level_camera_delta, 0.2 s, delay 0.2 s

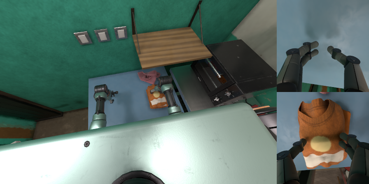R 168 760 368, -2 99 14, 99 0 17, 83, tips 0 -50 145, 12 49 146, -12 49 147. L -233 797 327, 6 99 15, 16 14 -98, 21, tips 0 20 145, 12 -19 147, -12 -19 147. Base. Head -10 64. Camera 866, 0 90 44, 100 0 0

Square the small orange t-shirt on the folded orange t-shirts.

R494509535498500500501t500500500i500500500m500500500 L500500500500500500499t500500501i500500500m500500500 B500500500
